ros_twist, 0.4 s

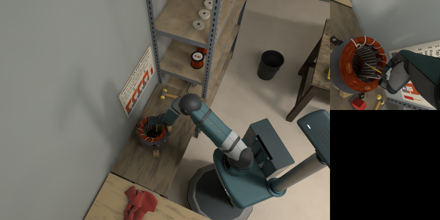R 335 -477 1001, -24 -32 -92, 87 -49 -6, 0, tips 18 35 106, 19 51 108, 7 45 63. Base. Camera 444 246 2517, -11 -46 -88, -94 35 -6

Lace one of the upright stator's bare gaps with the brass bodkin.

twist: {linear: {x: 0.002, y: -0.002, z: 0.001}, angular: {x: 0.00, y: 0.00, z: 0.00}}
gripper: {position: 0.000}
thumb: {thumb_x: 0.000, thumb_y: 0.000, thumb_z: 0.000}
index: {index_x: 0.000, index_y: 0.000, index_z: 0.000}
middle: {middle_x: 0.000, middle_y: 0.000, middle_z: 0.006}
cmd_vel: {linear: {x: 0.000, y: 0.000}, angular: {z: 0.000}}
